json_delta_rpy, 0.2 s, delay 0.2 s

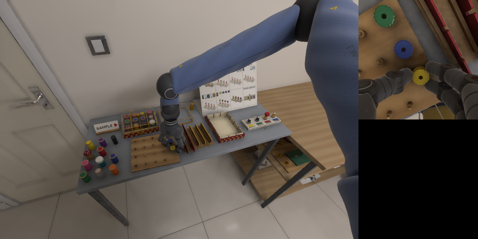R 587 75 33, -1 1 -100, -24 -97 -1, 18, tips 0 -20 176, 15 20 178, -15 21 178. Base. Head 4 43. Camera 139 3 655, 72 5 -69, 7 -100 0

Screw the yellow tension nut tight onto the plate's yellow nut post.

{"arm": {"position": {"x": 0.0, "y": -1.0, "z": 17.8}, "grip": 0.01, "index": {"index_x": 0.0, "index_y": -1.0, "index_z": -0.4}}}
